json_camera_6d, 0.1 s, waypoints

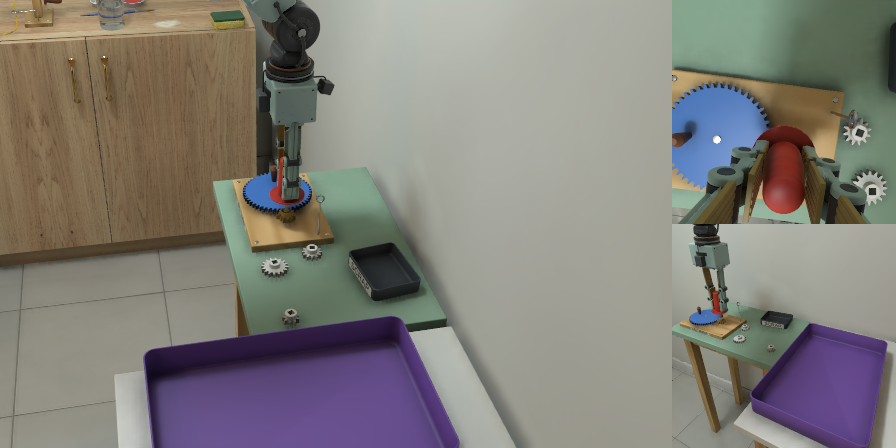R -96 -85 1695, -5 81 58, 24 57 -78, 35. Camera 1830, 5 -81 -58
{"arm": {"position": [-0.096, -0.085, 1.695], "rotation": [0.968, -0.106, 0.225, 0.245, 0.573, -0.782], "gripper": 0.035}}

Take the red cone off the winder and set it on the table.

{"arm": {"position": [-0.087, -0.100, 1.696], "rotation": [0.968, -0.104, 0.229, 0.247, 0.572, -0.782], "gripper": 0.026}}
